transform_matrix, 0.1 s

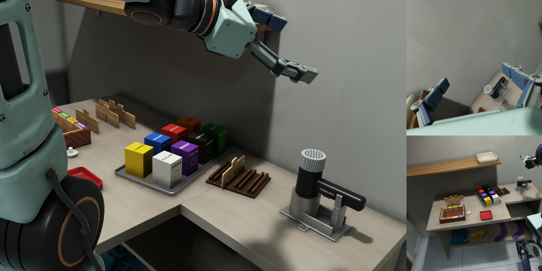R 513 -47 423, 83 -47 -30, -56 -73 -41, 138. Base. Camera -137 -343 556, 73 55 -41, 62 -78 5
matrix: 0.032 -0.555 0.831 0.513 -0.506 -0.726 -0.465 -0.047 0.862 -0.406 -0.305 0.423; gripper: 0.138
base: 0.000 0.000 0.000

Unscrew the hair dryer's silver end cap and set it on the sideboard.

matrix: 0.032 -0.552 0.833 0.512 -0.506 -0.727 -0.463 -0.047 0.862 -0.407 -0.303 0.423
base: 0.016 -0.002 0.038
